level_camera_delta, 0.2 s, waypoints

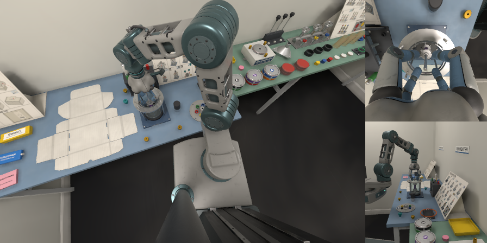R -177 573 390, 0 100 1, -43 1 -90, 50, tips 0 -34 157, 33 0 157, 0 35 157, -30 0 156. Base. Camera 756, 0 92 40, 100 0 0

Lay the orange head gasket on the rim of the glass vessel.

R500465499500500500499t500500500i502500500m500499500r498500501
